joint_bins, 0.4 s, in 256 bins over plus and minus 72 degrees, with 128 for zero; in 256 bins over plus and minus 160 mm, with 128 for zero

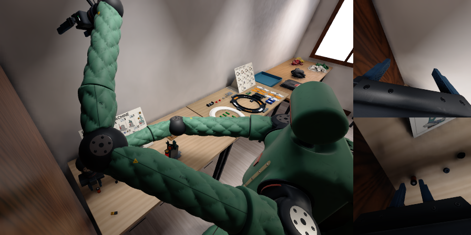R joints 78 -9 -89 50 -101 84 -90, 881 293 57, 0 0 -100, -50 -87 0, 35. L joints 109 18 -67 71 42 -90 37, 1008 79 788, 87 18 -47, 7 -97 -24, 110. Torso joints 747. Base. Camera 298 570 950, 33 -73 -60, -89 -46 6

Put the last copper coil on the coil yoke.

128 129 128 129 128 128 128 81 128 128 128 128 128 128 128 255 128 128 128 128
